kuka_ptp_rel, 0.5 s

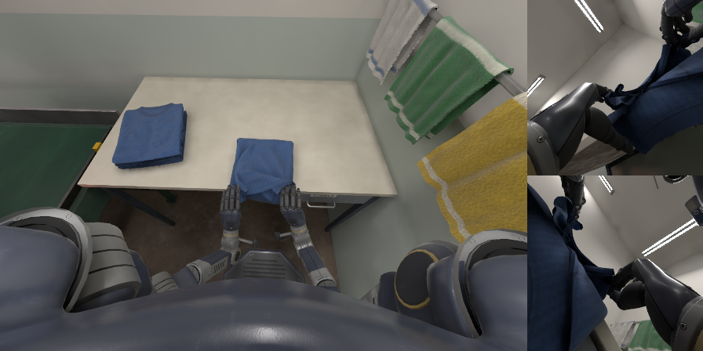R joints 27 -14 -29 51 -22 92 -31, 389 -75 842, 98 2 17, -16 50 85, 0, tips 16 44 122, 22 59 126, 4 58 126, -13 52 122, -28 54 109. L joints -48 -9 6 41 33 99 -24, 378 122 791, 100 1 -3, -3 5 -100, 96, tips 15 12 123, 21 -106 124, 4 -106 126, -13 -107 121, -28 -104 102. Torso joints 603. Base. Head 3 60. Camera 98 4 1447, 50 2 -87, 5 -100 0

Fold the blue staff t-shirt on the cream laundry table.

L: PTP_REL {A1 0.00, A2 -0.53, A3 -0.33, A4 1.17, A5 0.20, A6 -0.44, A7 -0.51}
L: GRIP(48.7)
L: SET_thumb({thumb_x 1.1, thumb_y -37.3, thumb_z 3.5})
L: SET_index({index_x -1.3, index_y 20.3, index_z 3.8})
L: SET_middle({middle_x 0.0, middle_y 11.0, middle_z 0.6})
L: SET_ring({ring_x 0.2, ring_y 8.0, ring_z 0.1})
L: SET_little({little_x 0.1, little_y 5.4, little_z 2.8})
